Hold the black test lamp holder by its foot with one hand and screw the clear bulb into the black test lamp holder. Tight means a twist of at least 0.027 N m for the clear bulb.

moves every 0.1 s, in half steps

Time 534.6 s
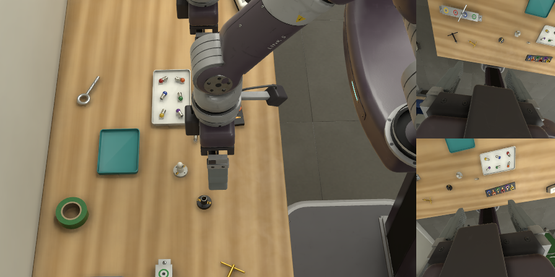C557 R492745463500600500499500600094e538639482 L498735395500600500497500600094e549630400

R502498500500500500460 L502498500500500500460
R502504496500498500460 L504506500500500504460
R502514486500496500463 L504516500500498512462
R501528472500492500500 L506530498497498522500
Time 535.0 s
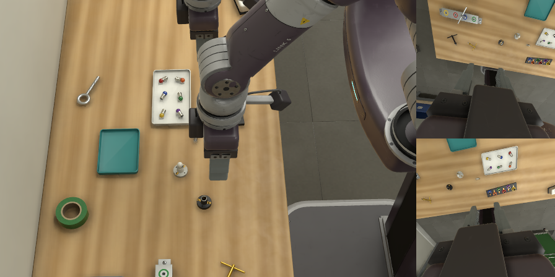C557 R492747461500600500496500600036e537640481 L498738395494600499496500600051e549630400

R499538460500488500500 L508544496497498530500
R500546454498486500500 L508548494497496534500
R498552448498484502500 L508546492497496536500
R498554446500484502500 L510542492497496536500
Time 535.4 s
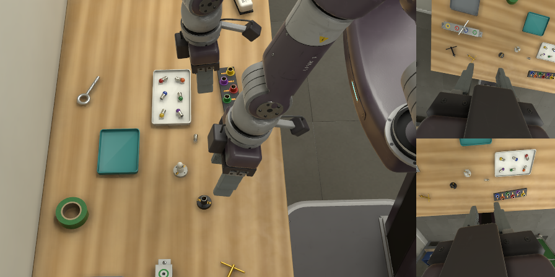C557 R491758450500600501485500599036e532647473 L499748394470595496494502600051e550631400

R500554446500484500500e485524475 L510540490497494536500e486526494
R498554446498484500500 L510538488497494536500
R498554446498484502500 L510534490497496536500
R498554446498484502500 L510530490497500536500
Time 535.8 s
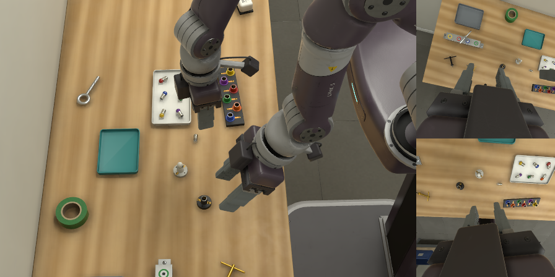C557 R491769440500600501475500597036e527657464 L501756391449586493490502599051e544638398

R498554444498484500500 L512528490497504536500
R498554444498484500500 L510522490499512534500
R498554446498484502500 L510518494499518530500
R498556446498484502500 L510514496501522528500
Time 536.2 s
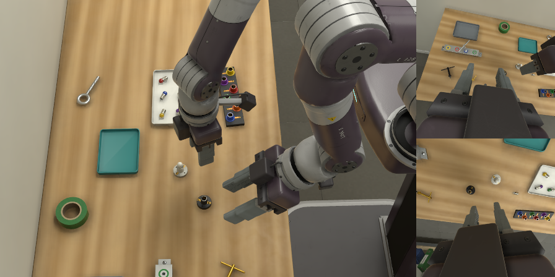C557 R490782427501600501463500593036e524669454 L503761389429570497497502600051e535652389

R498556448498484502500e493534480 L510510496501524526500e524556429
R500556456498484502500 L510506498503526526500
R501554466500486500500 L510502500503526524500
R499544476498490500500 L508500500503520520500
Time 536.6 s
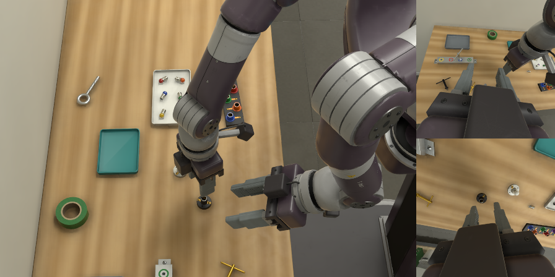C557 R490795417501600501452500588036e522682447 L504763388417554513517502599051e540664373

R498530488498492502500 L506500500504514514500
R502516496 L506498500502510508500
R502504500
R502500500
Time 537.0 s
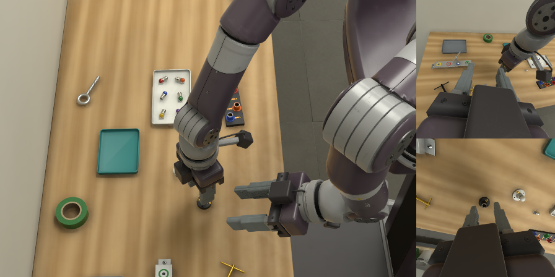C557 R490799416500600500450500586036e522687446 L505763388415550519523502597051e543667366

hold
hold
hold
hold
R502496504 L504498504
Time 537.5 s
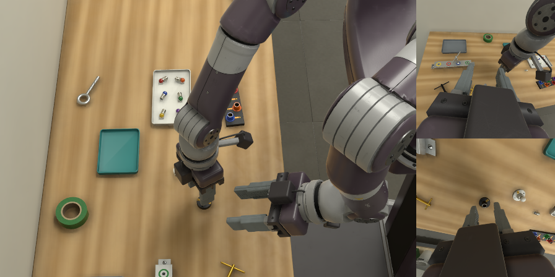C557 R490799415500600500450500586036e522687445 L505763388415550519523502597051e543667366

hold
hold
hold
R506510500
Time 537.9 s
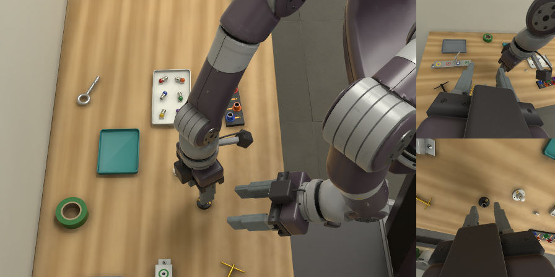C557 R490799416500600500450500587036e522686446 L505763388415550519523502597051e543667366

R510522498
R508526498
R504524500
R504518502
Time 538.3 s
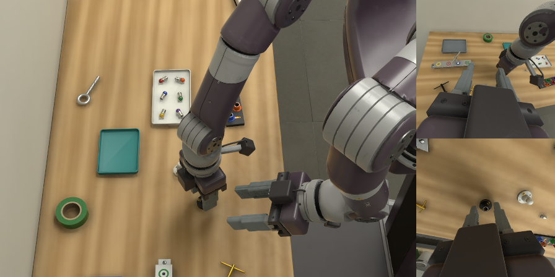C557 R491804415500600500450500586036e522691444 L505763388415550519523502597051e543667366

R502510502
R502506502
hold
hold
R502496502500500500474
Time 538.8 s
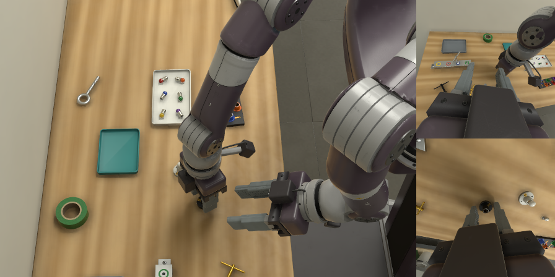C557 R491806415500600500450500586036e522693444 L505763388415550519523502597051e543667366

hold
hold
R502498502500500500496
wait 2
R502484500 L500496506502504504500
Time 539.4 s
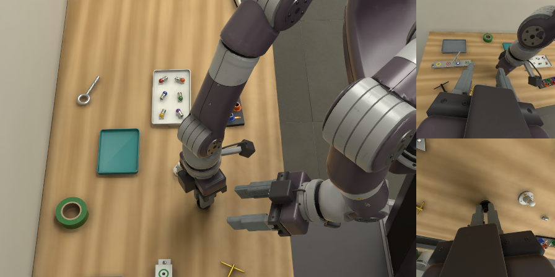C557 R491806415500600500450500586013e522693444 L505763388415550519523502597051e543667366

R502468502 L498496510502510508500
R502448502500496500500 L496498514504518514500
R500432502500490500500 L493498518507524518500
R498424502500482500500 L493498520507526518500
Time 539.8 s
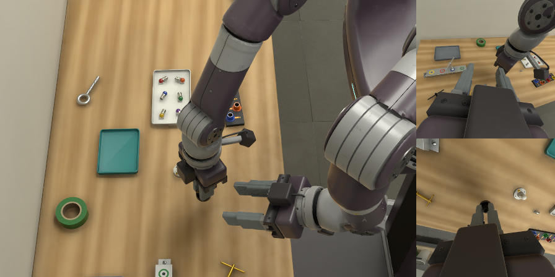C557 R491796415500600500447500585013e523683446 L504763391414541531534501594051e544672362

R496420504500476498500 L491498524509526518500
R496420504500474498500 L489500528509526518500
R494422504502472500500 L487502530511526518500
R494424504502470500500 L485502533511526518500
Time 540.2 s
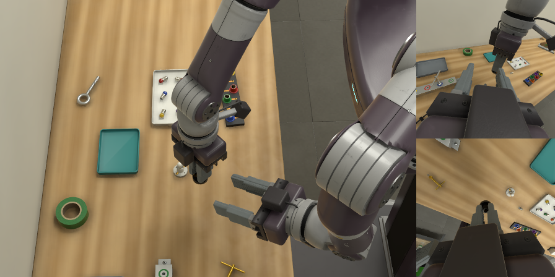C557 R489779415499600500432500573013e526671449 L501763396417526550552501585051e541681358

R496426504502470498500 L483504535511526516500
R496430504500474498500 L481506539514526514500
R496438504500478500500 L478506543516526515500
R498454504500482500500 L478506543514524514500
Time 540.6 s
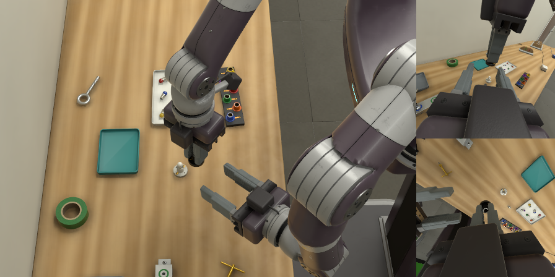C557 R488765416500600500420500560013e528662453 L497765403426513566566500575051e533690360

R500470502500488500500 L479508541512522512500
R500484502 L483506533510516508500
L489504524508510506500
L496500512
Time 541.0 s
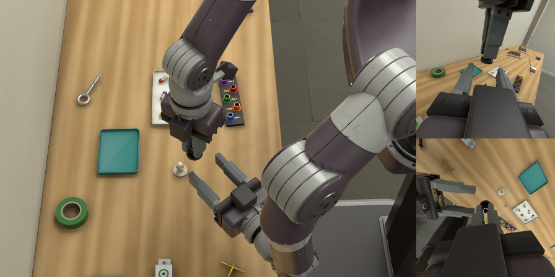C557 R488760416500600500416500554013e529660453 L492767411436500577577500564051e527698365

L502498504500502500500
hold
L502498502
L500498504500500500492
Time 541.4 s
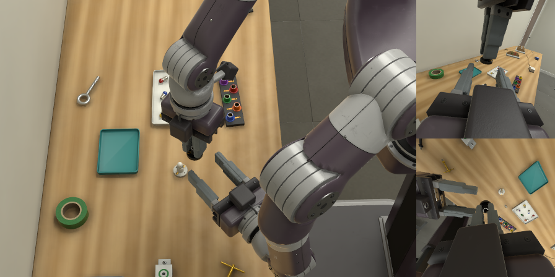C557 R488760416500600500416500554013e529660453 L492767411437500578578500563051e526698365

L494494512
L485490520498498500500
L485490524
L487492524
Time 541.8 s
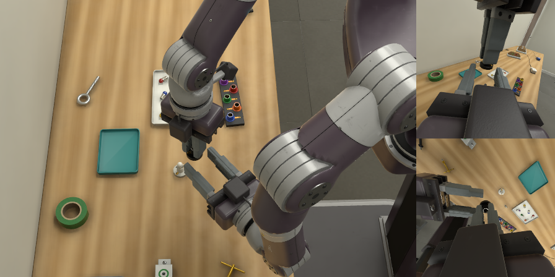C557 R488760416500600500416500554013e529660453 L489765415437501577577500563043e524696369

L489496518
L494498512
L498498506
hold
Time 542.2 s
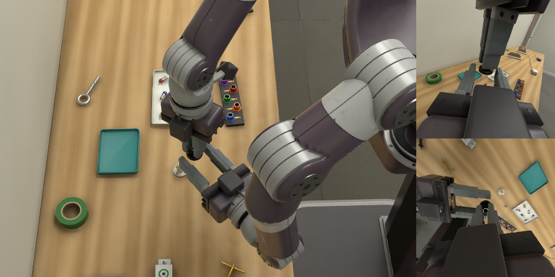C557 R488760416500600500416500554013e529660453 L487765417437501577577500563043e522696372

hold
L502498502498500500460
L502498502498500500460
L502498502500500500471
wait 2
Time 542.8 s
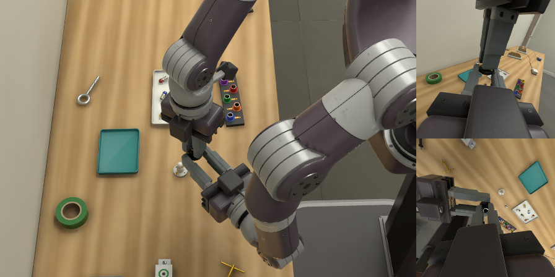C557 R488760416500600500416500554013e529660453 L487765417437501577577500563029e522696372

hold
R504498502500500500515
hold
hold
hold
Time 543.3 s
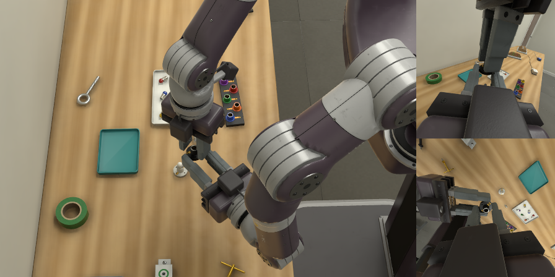C557 R488760416500600500416500554028e529660453 L487765417437501577577500563029e522696372

R502488502500498500500
R502472504500496500500
R501468524500492500500
R500478558500486500500
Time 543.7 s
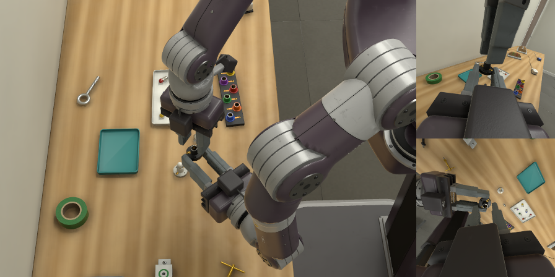C557 R488756416500600500414500552028e530657455 L487765417437501577577500563029e522696372

R497504576500480500500
R497540574500480500500 L502498504
R498566562500480500500
R498576554502480500500
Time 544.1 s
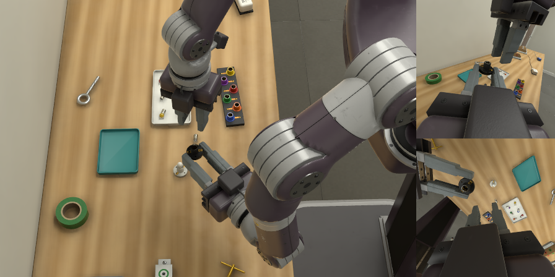C557 R487763433500600499407500537028e527656462 L487765417437501577577500563029e522696372

R500580550502480500500
R500578550500480502500
R500580552500482502500
R498578550500482502500
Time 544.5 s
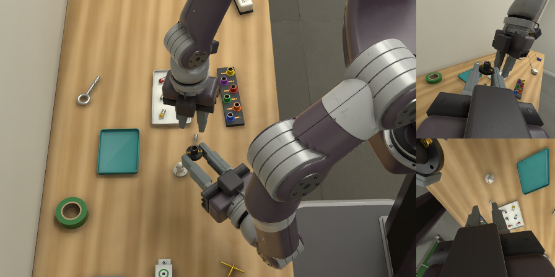C557 R486781443501600500403501523028e520666464 L487765417437501577577500563029e522696372

R499578542500482502500
R501578532500484502500
R501566520500486502500
R502550510500490500500
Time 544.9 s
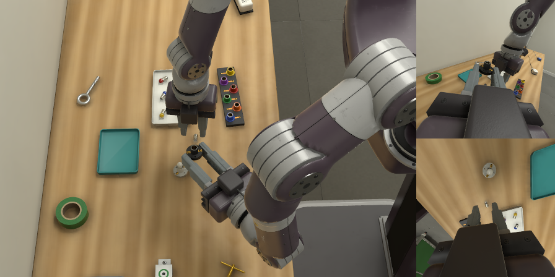C557 R485798450500600500401500511028e513678465 L487765417437501577577500563029e522696372

R500528502
R502512500500498502500
hold
R502498502
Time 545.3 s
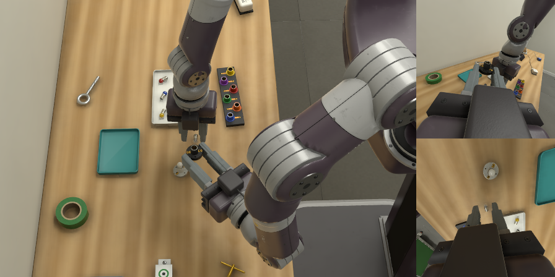C557 R485802450500600500400500508028e513681464 L487765417437501577577500563029e522696372

hold
R502504502500498500496
R504516500500494500500
R504524500500494500500
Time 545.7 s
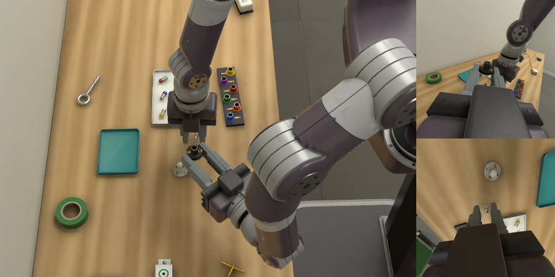C557 R486805450500600500400500506024e512683464 L487765417437501577577500563029e522696372

R504524500500496500500
R504518502
R502512502
R502508502
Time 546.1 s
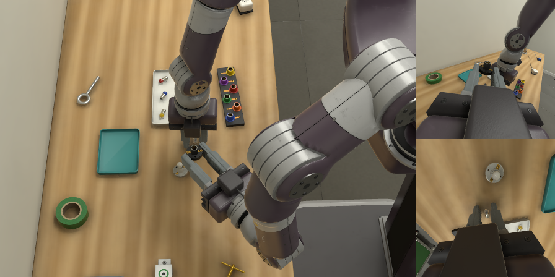C557 R486809450500600501400500504024e511687464 L487765417437501577577500563029e522696372

hold
hold
R502498502498500502484
hold
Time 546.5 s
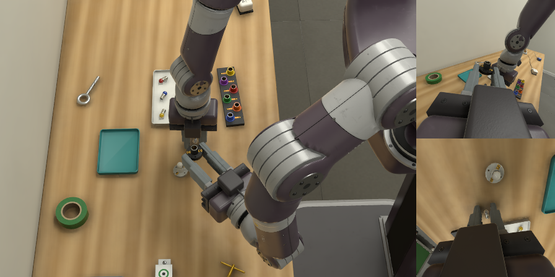C557 R486809450500600500400500504009e511687464 L487765417437501577577500563029e522696372

R502498502500500500500
hold
hold
R502498502500500500497
R502498502500500500505
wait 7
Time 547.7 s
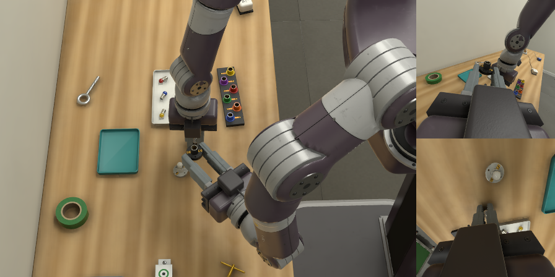C557 R486809450500600500400500504009e511687464 L487765417437501577577500563029e522696372

R502476502500506500500
R502452500500514500500
R502426498496520504500
R502410494494524510500
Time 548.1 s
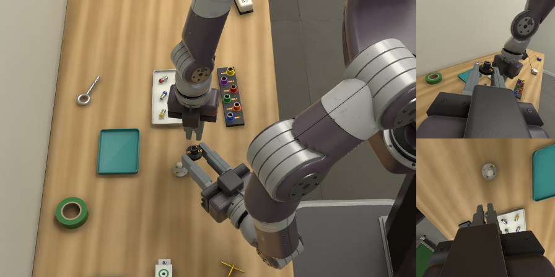C557 R486799450498600499401498513009e514679465 L486765417437501577577500563029e522696372

R500416488489522518500
R501430480485518524500
R501438478481516527500
R499444478481514527500
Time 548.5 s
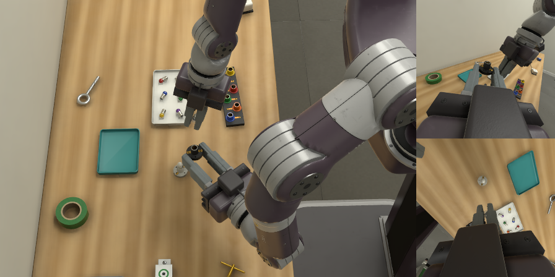C557 R485783446481598489406485529009e522663466 L487765417437501577577500563029e522696372

R499446478479512527500
R501446476477512525500
R503448474475512523500
R501450476473512523500
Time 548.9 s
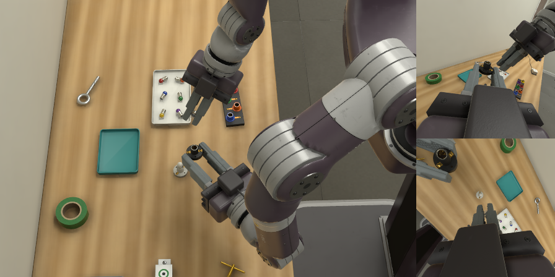C557 R485770440459587474414472543009e529655468 L487765417437501577577500563029e522696372

R501452476473510525500
R501454476471508523500
R503456476469506521500
R503458476469502521500
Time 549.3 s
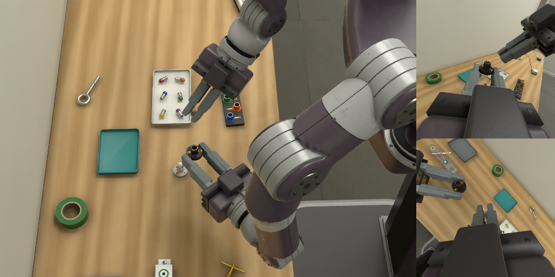C557 R485760434443572460422469555009e534652468 L487765417437501577577500563029e522696372

R503464476469500521500
R505466476467498519500
R505468476465496517500
R505472476465496515500
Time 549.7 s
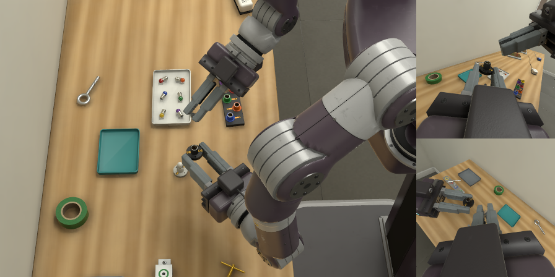C557 R486754429436555445425473560009e534655468 L487765417437501577577500563029e522696372

R507474478463494515500
R507476478464494513500
R505478478464494511500
R507482478466492511500
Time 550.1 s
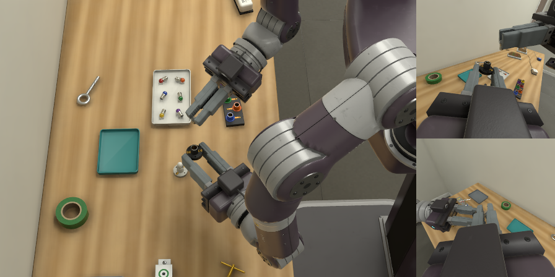C557 R487748423435529430424484564009e530662468 L487765417437501577577500563029e522696372

R507484478466490509500
R507486476464490507500
R503496474468490503500
R501508474474490499500
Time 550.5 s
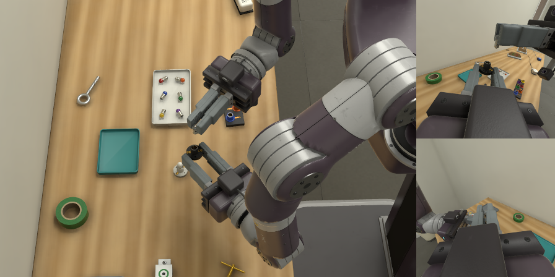C557 R488747417440509421420498560009e526671466 L487765417437501577577500563029e522696372

R499516482486492500500
R496518492
R498512498500500500500
R502504502
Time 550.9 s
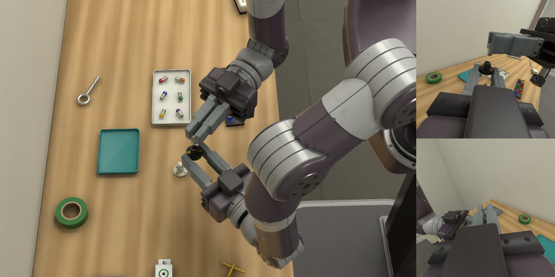C557 R487750415442506419419500559009e524678464 L487765417437501577577500563029e522696372

hold
hold
Re518504509
R502502502
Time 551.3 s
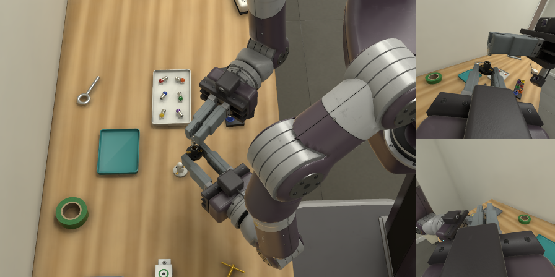C557 R487750415442506419419500559009e525678465 L487765417437501577577500563029e522696372

R504506502
R502508502
R502508502
R502508502
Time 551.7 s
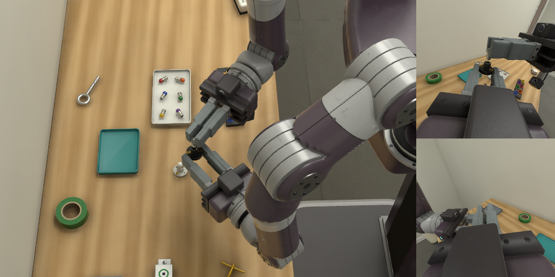C557 R487752415442506419419500559009e524680465 L487765417437501577577500563029e522696372

R502508502
R502506502
Re504508506
R504502504
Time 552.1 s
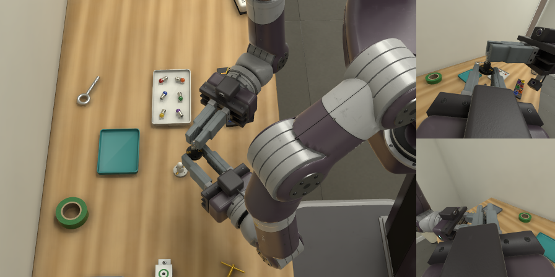C557 R487753415442506419419500559009e524681465 L487765417437501577577500563029e522696372

R504502502
R502502502
hold
hold
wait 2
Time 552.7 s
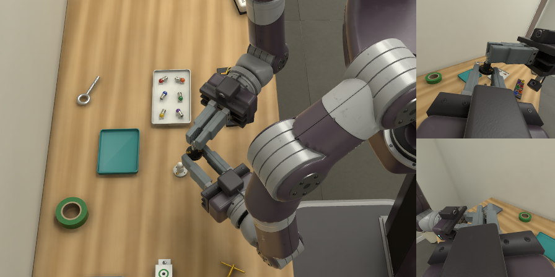C557 R487754415442506419419500559009e524682465 L487765417437501577577500563029e522696372

R502498502500500500512
hold
R502498502500500500510
R504498502508502500500
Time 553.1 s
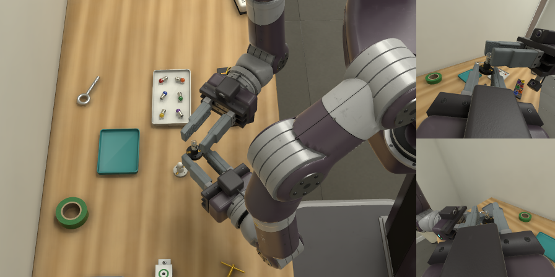C557 R487754415441507419419500559031e524682465 L487765417437501577577500563029e522696372

R504500502516504501500
R504500502526504499500
R504500504532504497500
R504498504534506495500
